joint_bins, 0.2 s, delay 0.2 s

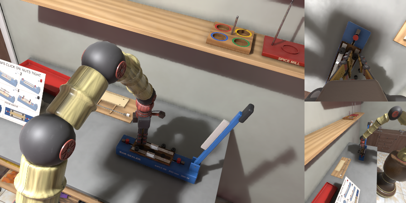R joints 2 25 34 85 0 36 -123, 617 -20 100, 0 0 -100, 86 51 0, 19. Torso joints 258. Base. Camera -121 -322 1081, 69 25 -68, 42 -90 9

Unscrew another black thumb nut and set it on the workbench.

128 126 128 129 130 127 119 18 128 128 128 128
